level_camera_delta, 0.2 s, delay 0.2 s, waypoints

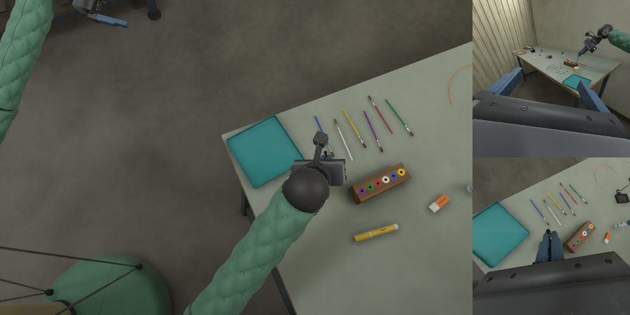R 211 853 297, 40 74 55, 91 -40 -12, 3. L -259 727 662, 96 7 -25, -26 30 -92, 110. Camera 1033, 0 94 34, 100 1 0

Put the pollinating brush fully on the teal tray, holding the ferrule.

R434518528454450447497 L500500500500500500500
